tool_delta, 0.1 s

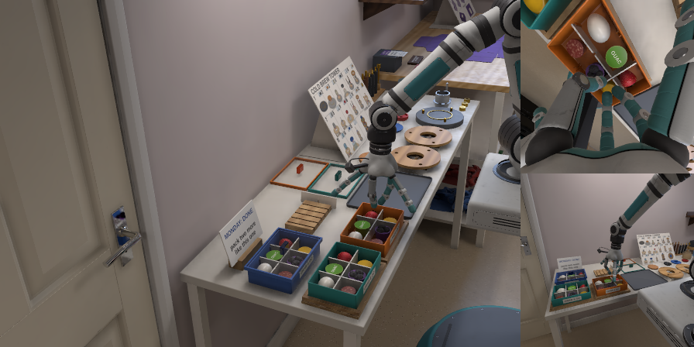R 277 871 1441, -6 99 -11, 47 12 88, 14, tips 0 -15 147, 113 -37 129, 9 12 147, -9 12 147, -113 -37 129. Base. Camera 988, -3 47 88, 100 6 0

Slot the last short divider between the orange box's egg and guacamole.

R508503500500500500501t500500500i500500500m499501500r500500500l500500500
